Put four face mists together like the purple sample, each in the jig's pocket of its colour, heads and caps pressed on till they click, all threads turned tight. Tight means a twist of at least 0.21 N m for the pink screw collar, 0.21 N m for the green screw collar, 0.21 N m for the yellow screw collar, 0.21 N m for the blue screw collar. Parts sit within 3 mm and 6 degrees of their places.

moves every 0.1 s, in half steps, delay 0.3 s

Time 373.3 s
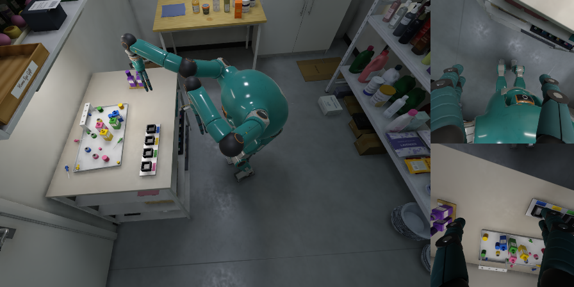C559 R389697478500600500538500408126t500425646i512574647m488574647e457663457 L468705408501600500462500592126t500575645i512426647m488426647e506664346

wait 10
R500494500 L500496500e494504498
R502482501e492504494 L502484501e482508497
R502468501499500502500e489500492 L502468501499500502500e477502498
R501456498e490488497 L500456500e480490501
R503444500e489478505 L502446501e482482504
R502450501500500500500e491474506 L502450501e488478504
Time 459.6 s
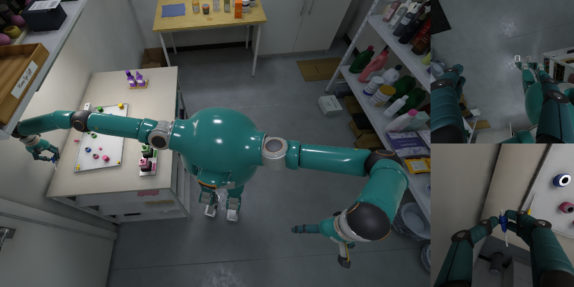C559 R273725370489599493587514547011t500485645i512513646m488514646e354662379 L572673269500600501402500522126t500575645i512426647m488426647e620648314

B493498491
B483495477
B471491460
B461489447
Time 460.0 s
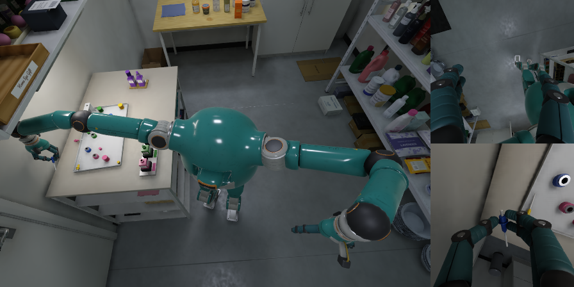C559 R273725373489599493588513547011t500485645i512513646m488514646e354663381 L571673268500600501403500523126t500575645i512426647m488426647e619648314

B454487437
B451487433
B450487433
B454488438
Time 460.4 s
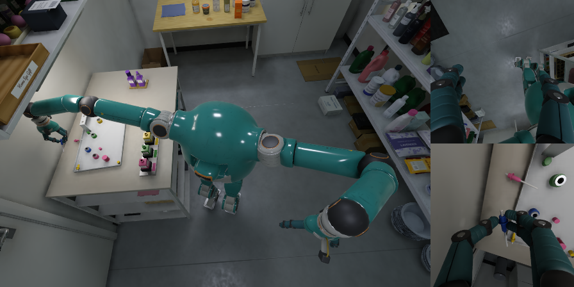C559 R276725423488599494593513533011t500485645i512513646m488514646e357663418 L555673275500600501407500537126t500575645i512426647m488426647e609648312

B462490447
B471492459
B483495476
B493497490
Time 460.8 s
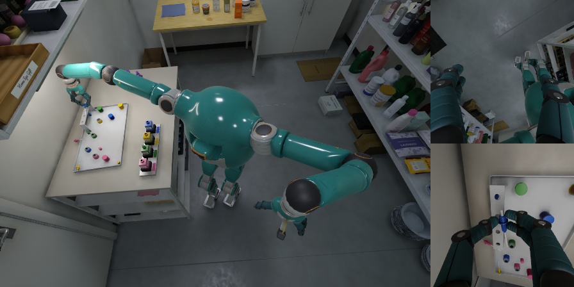C559 R289725478487599496598514516011t500485645i512513646m488514646e370663463 L538673285500600501415500552126t500575645i512426647m488426647e597647312

B497496493
B493490484
R499502502 B487482472
B481476462
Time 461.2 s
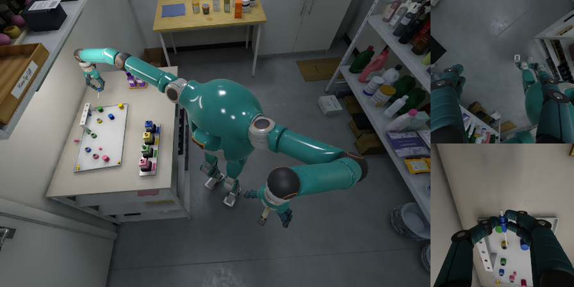C559 R297725499487599497599514510011t500485645i512513646m488514646e374663475 L532673289500600501419500558126t500575645i512426647m488426647e594648312

B476472454
B473469450
B472467447
B473468447
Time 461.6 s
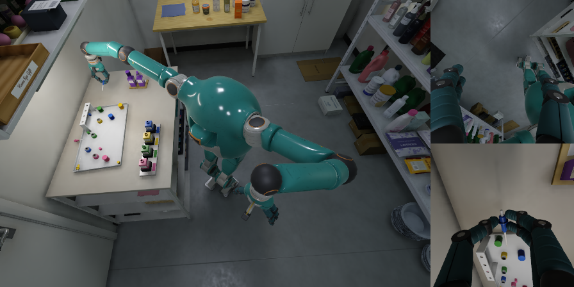C559 R304725532487599499599513499011t500485645i512513646m488514646e379662499 L515673298500600501425500567126t500575645i512426647m488426647e580648314

B475470450
B477473455
B481477462
B486483471
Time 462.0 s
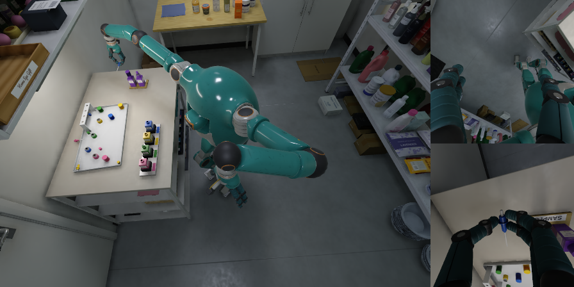C559 R322726579486599501598513483011t500485645i512513646m488514646e391663535 L494673315501600501437500578126t500575645i512426647m488426647e560648320

B491488481
B496495492
hold
hold
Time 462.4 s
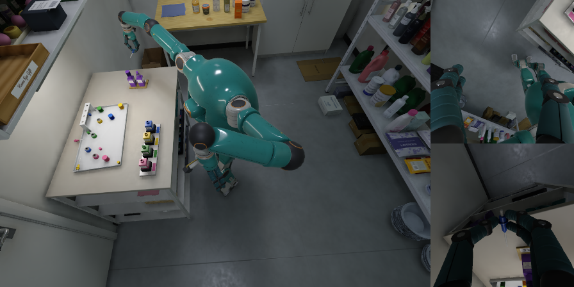C559 R337725605486599502596514474011t500485645i512513646m488514646e401663555 L482673326501600500445500583126t500575645i512426647m488426647e549648325

hold
hold
hold
hold
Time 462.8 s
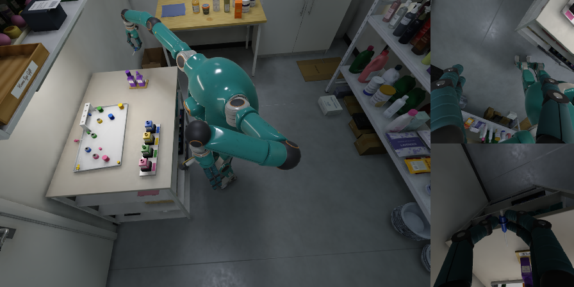C559 R337725605487599502596514474011t500485645i512513646m488514646e401663555 L482673325500600501445500583126t500575645i512426647m488426647e549648325

hold
R501476496
R501454488500498500500
R499446470497488498500
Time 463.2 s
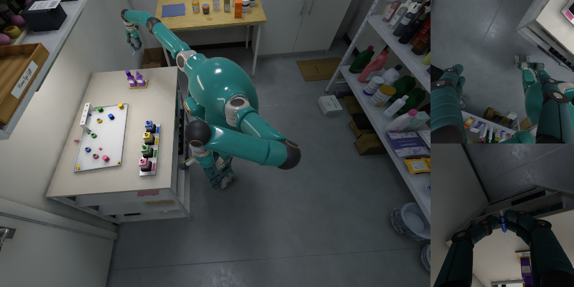C559 R337725605487599502596514474011t500485645i512513646m488514646e401663555 L482673325500600501445500583126t500575645i512426647m488426647e549648325

R499456446495474494500
R499470416491460491500
R498484393487448491500
R498492378481438492500
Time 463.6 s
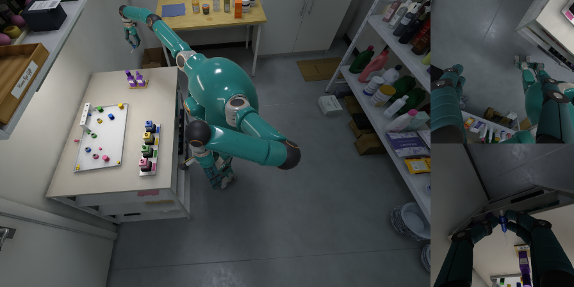C559 R337715598489599499598511483011t500485645i512513646m488514646e404655555 L482673325500600501445500583126t500575645i512426647m488426647e549648325

R497494373477430494500
R497494376475426497500t500504499i500497499m500496499
R498496381471426499500
R501496385469428502500t500505499i500496499m500495499
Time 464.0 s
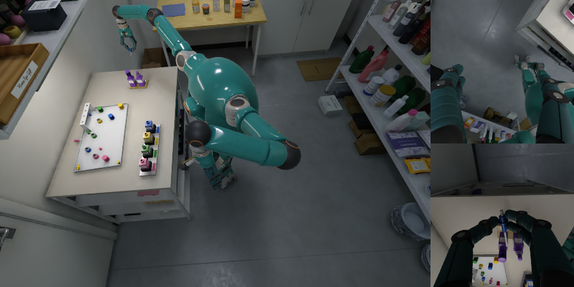C559 R337712576497599487598506521011t500485645i512513646m488514646e407649555 L482673325501600501445500583126t500575645i512426647m488426647e549648325

R501496388469428505500t500505498m500495498
R505498393467430508500t500504498i500497499
R510498397464432513500t500503499i500498500m500496499
R513496399461434517500t500504499i500498499
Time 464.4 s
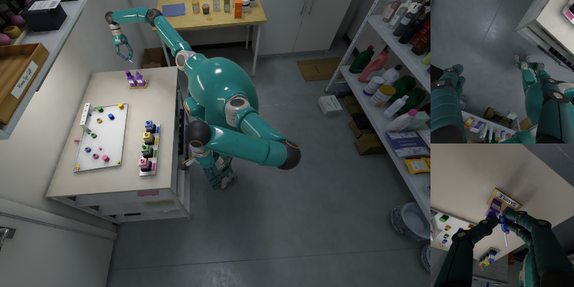C559 R338711550509594468572516568010t500485645i512512646m488513646e404652554 L482673325501600501445500583126t500575645i512426647m488426647e549648325

R517496400460434518500t500504499m500497499
R519498401458436522500
R522496403455440525500
R527496404451442527500
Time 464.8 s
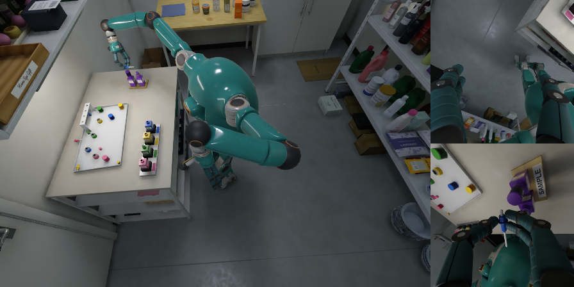C559 R340710527522585451527543586011t500485645i512512646m488513647e401655553 L482673325500600501445500583126t500575645i512426647m488426647e549648325

R528498409454448526500m500496498
R520498438466466520500
R512498469482482512500
R508500481490490507500
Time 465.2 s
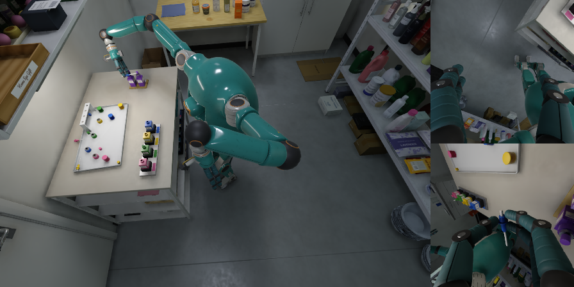C559 R346709505533570437480570568011t500485645i512512646m488513646e399657552 L482673325500600501445500583126t500575645i512426647m488426647e549648325

R507500483491492506500m500497499
R507500483491492506500
R507500483491492506500
R507500483491492506500
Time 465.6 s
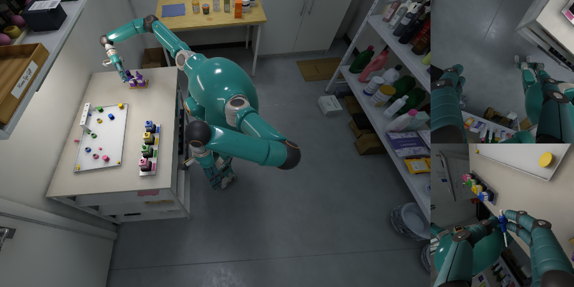C559 R349709497537564432464577553011t500485645i512512646m488513646e399657552 L482673325500600501445500583126t500575645i512426647m488426647e549648325

R507500483490490507500
R506500482490490507500
R506500482489492505500e494516501
R508500481488492506500e500524507
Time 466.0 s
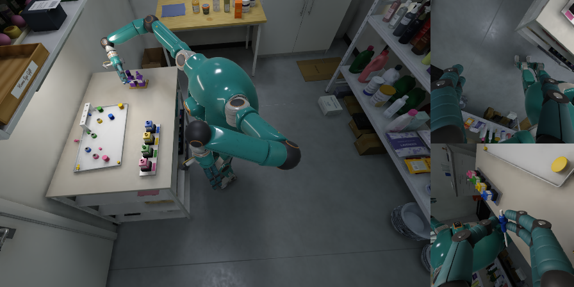C559 R351709494538561431458578546011t500485645i512512646m488513646e399658552 L482673325500600501445500583126t500575645i512426647m488426647e549648325

R513500478486488510500e503526510
R516496470481486513500e501524508
R517498466478486514500e503520507
R517498466480486515500e498526506
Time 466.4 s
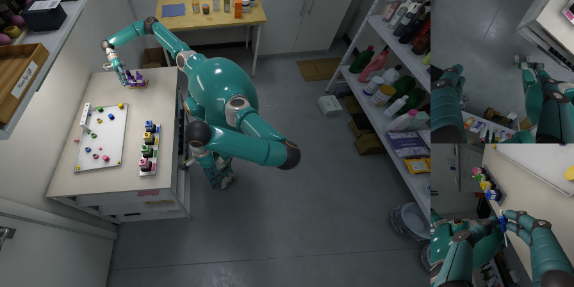C559 R353709488541557428449579534011t500485645i512512646m488513646e399662553 L482673325500600501445500583126t500575645i512426647m488426647e549647325

R517500466481486513500e498532506
R527498448471480521500e499556512
R545500419455472532500e502604511
R558496401443470538500e500648500 Le498504499
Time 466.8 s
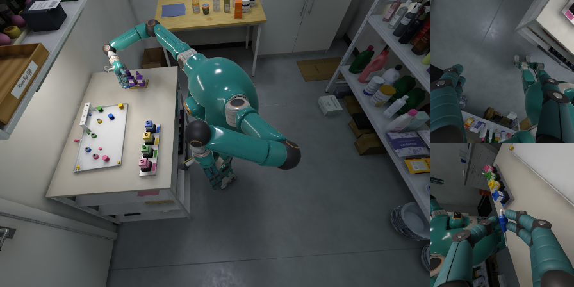C559 R357708481543549425438577515011t500485645i512512646m488513646e399667554 L482673325500600501445500583126t500575645i512426647m488426647e549647325

R561496396441472542500e500672476
R565496391441476542500t500505498m500496499e500672451
R565488387441480542500t500504499i500498500m500497499e501638437
R561500396450486536500m500496499
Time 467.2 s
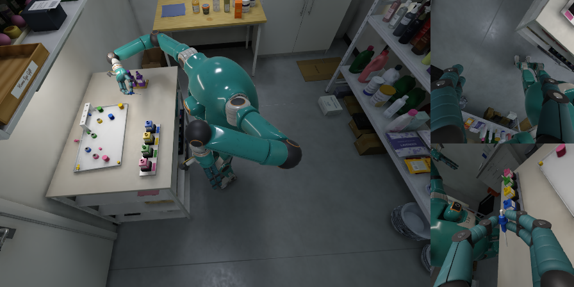C559 R367708464549534420423560479011t500485645i512512646m488513646e399696553 L482673325501600501445500583126t500575645i512426647m488426647e548648325

R556500407458490529500t500505498i500497499
R543512432472494519500t500506498i500496499m500495499
R527520455482498512500m500494498
R512518479492500504500t500505498m500495498
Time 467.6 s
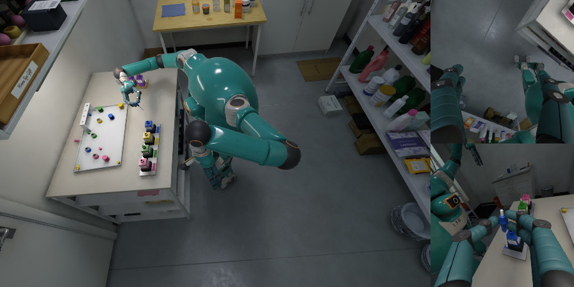C559 R381706441553515417416520450011t500485646i512513647m488513646e399721540 L482673325500600501445500583126t500575645i512426647m488426647e549647325

R505510493t500504498i500497499
hold
Rt500504499
Rm500496499
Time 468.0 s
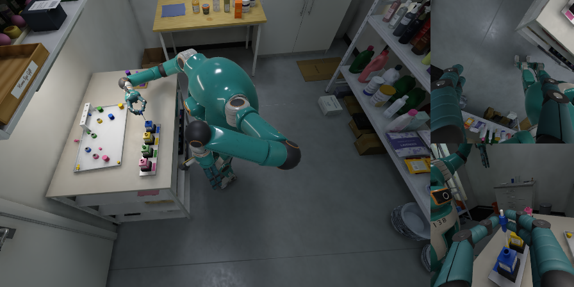C559 R386709433554509416416508447010t500486645i512512647m488513646e401726536 L482673325500600501445500583126t500575645i512426647m488426647e549647325

hold
hold
R502516504
R504532508
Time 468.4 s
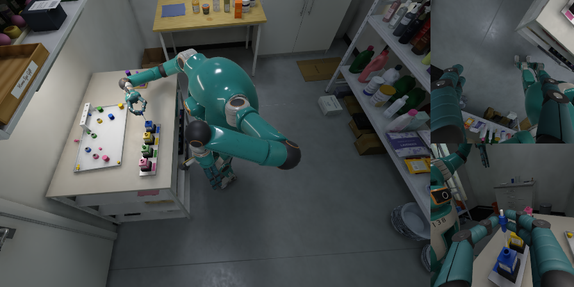C559 R386710433554509416416508447011t500485646i512512647m488513646e401726536 L482673325500600501445500583126t500575645i512426647m488426647e549647325

R504542505
R502544501
R500546500
R498544499
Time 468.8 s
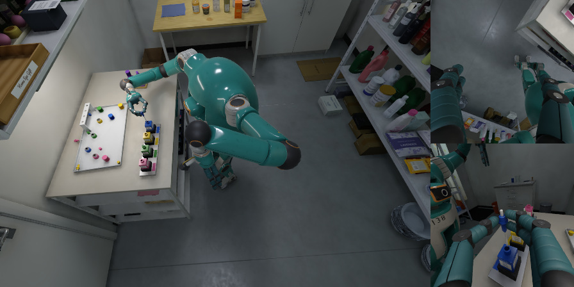C559 R386714434554509416416509447010t500486646i512512647m488513647e403729537 L482673325500600501445500583126t500575645i512426647m488426647e549647325

R498540499
R500532500
R500518500
R500506500
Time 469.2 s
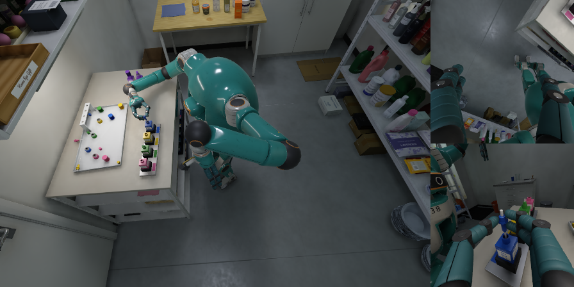C559 R386725433554509416416509447010t500486646i512512647m488513647e406732535 L482673325500600501445500583126t500575645i512426647m488426647e549647325

hold
hold
Rt500502499i500499499m500498499
R500500500t500499500i500499500m500499500
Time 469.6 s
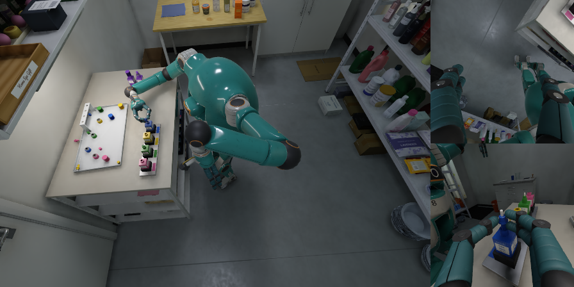C559 R386727434554509416416509447010t500486646i512512647m488513647e407733535 L482673325500600501445500583126t500575645i512426647m488426647e549647325

Rt500498500i500502500m500502500
Rt500497500i500503500m500503500
Rt500497500i500505500m500504500
Rt500493500i500509500m500508500
Rt500492500i500509500m500509500
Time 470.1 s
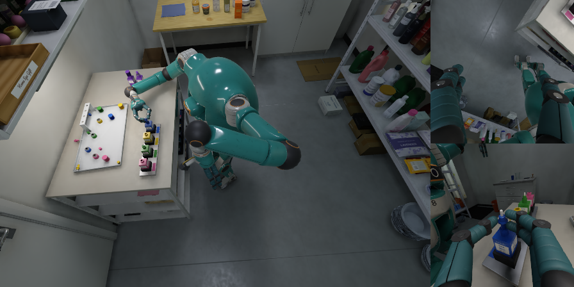C559 R386727434554509416416509447014t500483646i512514647m488515647e407733535 L482673325500600501445500583126t500575645i512426647m488426647e549647325

Ri500507500
hold
Rm500501500
hold
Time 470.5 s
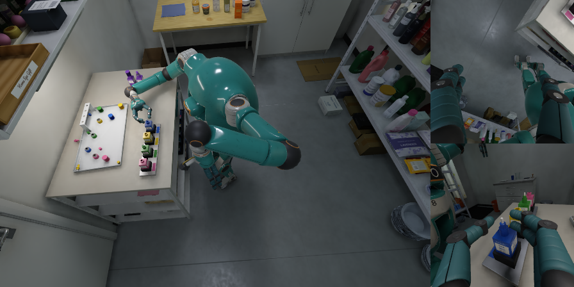C559 R386727434554509416416509447032t500475646i512523647m488524647e407733535 L482673325500600501445500583126t500575645i512426647m488426647e549647325

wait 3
R505478496500498500500
R510456490503494502500
R520450475507488507500
R532458462513482509500
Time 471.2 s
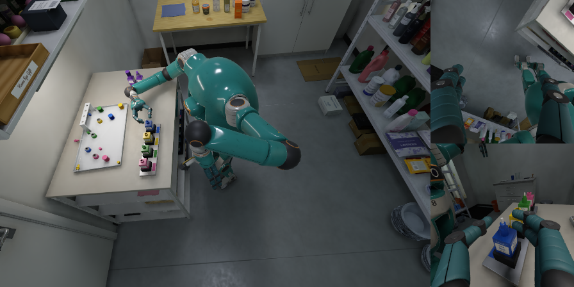C559 R387725433554509417416509446033t500474646i512524647m488525647e406733535 L482673325500600501445500583126t500575645i512426647m488426647e549647325

R533472460513482509500e449468471
R533484464513484509500
R542488458518480513500
R550488450523474516500
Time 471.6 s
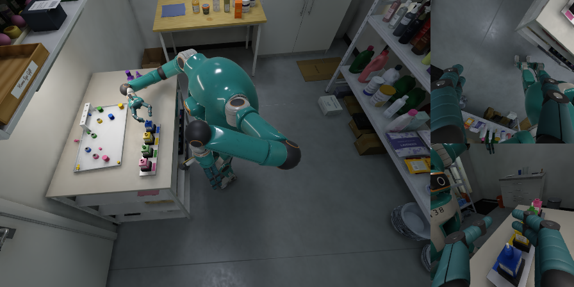C559 R394717426563520425423508437033t500474646i512524647m488525647e396726530 L482673325501600501445500583126t500575645i512426647m488426647e549647325

R545492458523478516500
R535498471520484517500
R535500478525484520500
R537502479530484526500
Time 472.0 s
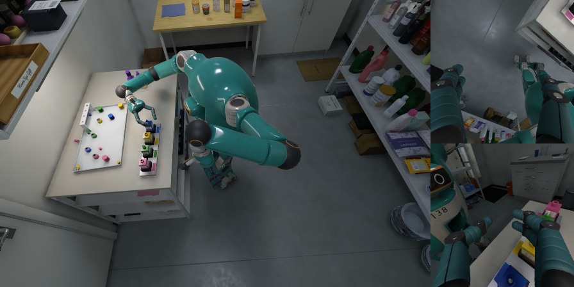C559 R402715418570537439432511428033t500474646i512524647m488525647e386719519 L482673325500600501445500583126t500575645i512426647m488426647e549648325

R529504484532486530500
R520506492532490530500
R508504503534496532500
R496500512535500534500
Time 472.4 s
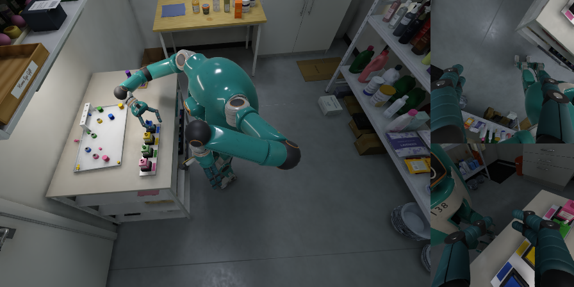C559 R409716414567561458438514423033t500474646i512524647m488525647e377709507 L482673325501600501445500583126t500575645i512426647m488426647e548648325

R486498517530504534500
R480498518527506531500
R474498523524508529500
R469498527522512528500
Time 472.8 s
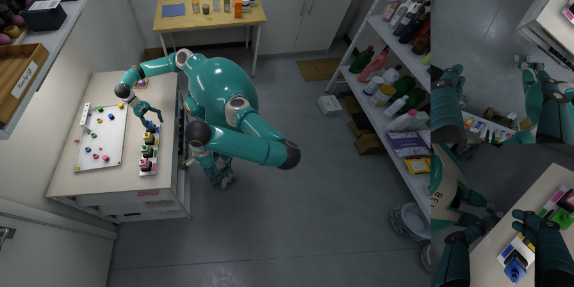C559 R408717416549584476434517427033t500474646i512524647m488525647e372696499 L482673325501600501445500583126t500575645i512426647m488426647e548648325

R466498527519514526500
R463498528517514524500
R451498539518518530500
R442498547520524534500e499440529
